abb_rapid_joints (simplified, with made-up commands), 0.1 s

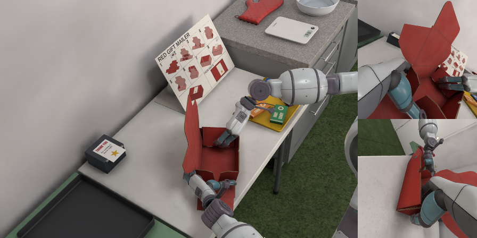R joints 37 37 -42 96 76 -47 -89, 659 -93 44, 53 17 -83, -19 98 8, 39, tips 21 28 154, 30 88 154, 6 88 154. L joints 14 34 -28 99 71 -19 30, 600 89 41, 12 -88 -46, -99 -14 0, 119, tips 22 33 139, 29 -134 151, 6 -136 150. Torso joints 539. Base. Camera 22 942 1338, 46 -55 -69, -81 -58 -8
T_ROB_R: MoveAbsJ [37.0,37.2,-41.9,95.5,76.3,-47.2,-88.9], v10, fine, tool0;
T_ROB_R: g_MoveTo 39.0;
T_ROB_R: Set_thumb [21.2,28.2,153.8];
T_ROB_R: Set_index [29.8,87.6,154.1];
T_ROB_R: Set_middle [5.8,87.6,154.3];
T_ROB_L: MoveAbsJ [14.4,34.5,-28.2,99.1,70.5,-19.3,29.9], v10, fine, tool0;
T_ROB_L: g_MoveTo 119.0;
T_ROB_L: Set_thumb [21.7,33.1,139.5];
T_ROB_L: Set_index [29.3,-134.0,150.7];
T_ROB_L: Set_middle [6.2,-135.8,150.3];
Set_torso [539.0];
Set_base [0.0,0.0,0.0];

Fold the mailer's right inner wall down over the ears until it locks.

T_ROB_R: MoveAbsJ [34.3,37.5,-40.4,96.0,78.6,-43.0,-93.9], v150, fine, tool0;
T_ROB_R: g_MoveTo 34.7;
T_ROB_R: Set_thumb [21.8,30.9,153.0];
T_ROB_R: Set_index [29.8,85.6,154.1];
T_ROB_R: Set_middle [5.8,87.1,154.1];
T_ROB_L: MoveAbsJ [14.4,34.5,-28.3,99.1,70.4,-19.5,29.8], v10, fine, tool0;
T_ROB_L: Set_thumb [21.6,32.7,139.7];
T_ROB_L: Set_index [29.4,-133.6,150.9];
T_ROB_L: Set_middle [6.2,-135.9,150.3];
Set_base [0.0,-0.1,0.0];
